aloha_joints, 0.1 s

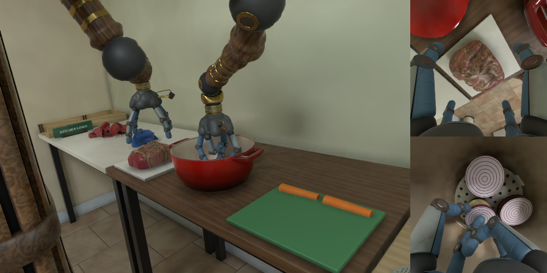R joints 5 46 -99 68 50 -69 -38, 542 120 54, 0 -1 -100, -37 93 -1, 70, tips 0 -37 177, -25 0 114, 0 52 179, 6 0 165. L joints -57 32 115 109 -29 -93 39, 441 438 144, 0 0 -100, 23 -97 0, 195, tips 0 110 179, 110 0 179, 0 -110 179, -110 0 179. Torso joints 649. Base. Camera -51 -647 416, 56 79 -26, 79 -60 -11
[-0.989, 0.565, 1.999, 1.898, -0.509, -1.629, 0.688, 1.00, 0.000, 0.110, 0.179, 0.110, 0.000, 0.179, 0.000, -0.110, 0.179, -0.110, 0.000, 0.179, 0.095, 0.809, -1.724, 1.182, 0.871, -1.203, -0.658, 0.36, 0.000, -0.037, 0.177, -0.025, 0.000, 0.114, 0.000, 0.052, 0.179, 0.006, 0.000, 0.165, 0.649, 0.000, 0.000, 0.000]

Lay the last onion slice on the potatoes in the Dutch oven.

[-0.989, 0.564, 1.999, 1.898, -0.509, -1.629, 0.688, 1.00, 0.000, 0.110, 0.179, 0.110, 0.000, 0.179, 0.000, -0.110, 0.179, -0.110, 0.000, 0.179, 0.100, 0.805, -1.724, 1.182, 0.869, -1.194, -0.663, 0.28, 0.000, -0.033, 0.175, -0.026, 0.000, 0.113, 0.000, 0.042, 0.176, 0.007, 0.000, 0.165, 0.649, 0.000, 0.000, 0.000]
